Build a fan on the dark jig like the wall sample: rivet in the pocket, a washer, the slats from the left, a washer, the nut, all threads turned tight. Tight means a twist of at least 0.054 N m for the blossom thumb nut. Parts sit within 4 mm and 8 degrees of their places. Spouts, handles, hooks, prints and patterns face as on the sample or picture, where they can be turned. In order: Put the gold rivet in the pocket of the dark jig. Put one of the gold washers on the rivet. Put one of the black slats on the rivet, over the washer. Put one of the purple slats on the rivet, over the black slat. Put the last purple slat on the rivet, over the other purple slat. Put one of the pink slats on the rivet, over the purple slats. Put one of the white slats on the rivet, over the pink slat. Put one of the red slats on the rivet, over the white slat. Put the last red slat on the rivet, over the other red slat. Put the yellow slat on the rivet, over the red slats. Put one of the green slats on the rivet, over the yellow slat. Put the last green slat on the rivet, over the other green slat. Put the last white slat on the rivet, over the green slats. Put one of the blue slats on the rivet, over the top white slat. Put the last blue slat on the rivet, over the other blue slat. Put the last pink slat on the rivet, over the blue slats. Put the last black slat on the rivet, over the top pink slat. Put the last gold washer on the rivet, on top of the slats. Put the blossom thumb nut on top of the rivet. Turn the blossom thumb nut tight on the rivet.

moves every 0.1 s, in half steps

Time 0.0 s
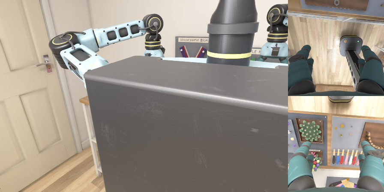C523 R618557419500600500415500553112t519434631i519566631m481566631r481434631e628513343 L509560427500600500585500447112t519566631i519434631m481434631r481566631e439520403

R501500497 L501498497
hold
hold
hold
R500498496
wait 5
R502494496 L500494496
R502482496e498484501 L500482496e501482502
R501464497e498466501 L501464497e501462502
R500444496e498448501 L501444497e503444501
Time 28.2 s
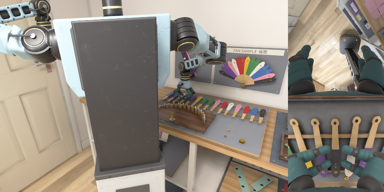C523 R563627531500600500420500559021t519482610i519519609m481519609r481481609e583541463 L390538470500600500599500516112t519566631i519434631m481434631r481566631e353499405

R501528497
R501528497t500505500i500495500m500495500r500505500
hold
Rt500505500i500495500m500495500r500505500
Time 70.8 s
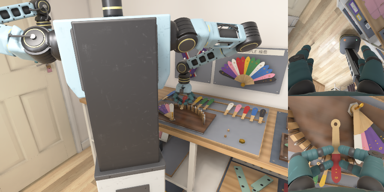C523 R550614483501600500405501532007t519489609i519511609m481514609r481487609e602522439 L390538470500600500599500516112t519566631i519434631m481434631r481566631e353499406

R410506481501492502500
R429508486
R453506488
R475504494
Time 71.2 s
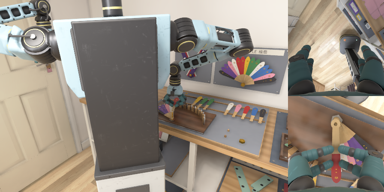C523 R539616480500600501404500529007t519489609i519511609m481514609r481487609e599528445 L390538470500600500599500516112t519566631i519434631m481434631r481566631e353499406

hold
hold
hold
R501506497498498501500
R501512495
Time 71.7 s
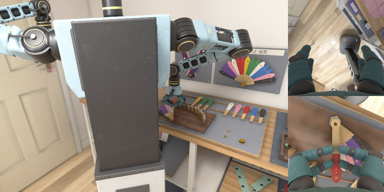C523 R538616480500600500404500529007t519489609i519511609m481514609r481487609e598529446 L390538470500600500599500516112t519566631i519434631m481434631r481566631e353499406

R501518495
R502522496500498500500
R501534497
R501544497t500502499i500497498r500503498
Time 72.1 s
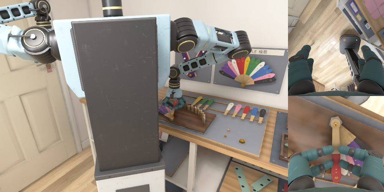C523 R538619480500600500404500528007t519489609i519511609m481514609r481487609e598530446 L390538470500600500599500516112t519566631i519434631m481434631r481566631e353499406

R501540497t500501499i500499499m500499499r500501499
R501528497t500499500i500501500m500501500r500499500
Rt500496500i500504500m500504500r500496500
Rt500494500i500506500m500506500r500494500
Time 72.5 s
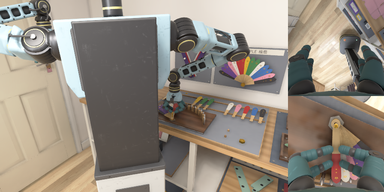C523 R538625480500600500404500528011t519487609i519513609m481515609r481485609e597533447 L390538470500600500599500516112t519566631i519434631m481434631r481566631e353499406

Rt500494500i500506500m500504500r500496500
hold
hold
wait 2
R502490499
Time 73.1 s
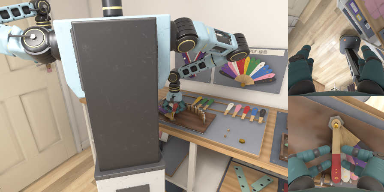C523 R538625480500600500404500528020t519482609i519518609m481518609r481482609e597533447 L390538470500600500599500516112t519566631i519434631m481434631r481566631e353499406

R509478499500502500500
R533464497500504500500
R562456496500508500500
R594456494500510500500
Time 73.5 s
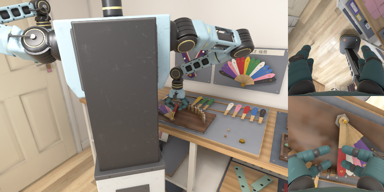C523 R544620480500600500405500530021t519482609i519518609m481518609r481482609e599528444 L390538470500600499599500516112t519566631i519434631m481434631r481566631e353499406

R617460494500514500500
R632472492500514500500
R639482492500516500500
R644492492500516500500
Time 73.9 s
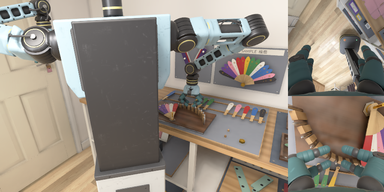C523 R564615479499600500407499538021t519482609i519518609m481518609r481482609e603515434 L390538470500600500599500516112t519566631i519434631m481434631r481566631e353499406

R644496492499516498500
R644498492499516498500
R644498492501516497500
R645498494502516499500
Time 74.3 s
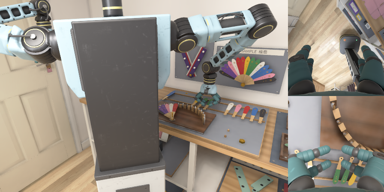C523 R584615478499600499410500545021t519482609i519518609m481518609r481482609e604507427 L390538470500600500599500516112t519566631i519434631m481434631r481566631e353499406

R644498492502514499500
R644498492500514500500
R644498492499514498500
R644500492501516497500
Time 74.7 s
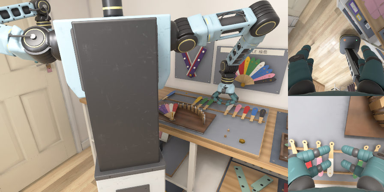C523 R609615477499600499415499552021t519482609i519518609m481518609r481482609e604505425 L390538470500600500599500516112t519566631i519434631m481434631r481566631e353499406

R641506491501516497500
R635526492502514499500
R623546492502510499500
R596560494501506497500
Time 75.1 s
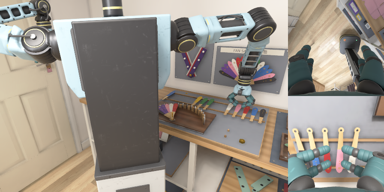C523 R628618476498600500419499558021t519482609i519518609m481518609r481482609e604510428 L390538470500600500599500516112t519566631i519434631m481434631r481566631e353499406

R570562496
R540544497
R519526496
hold
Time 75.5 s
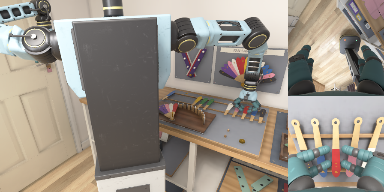C523 R637627476500600500419500559021t519482609i519518609m481518609r481482609e603518433 L390538470500600500599500516112t519566631i519434631m481434631r481566631e353499406

hold
hold
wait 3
R497498499
R495498499
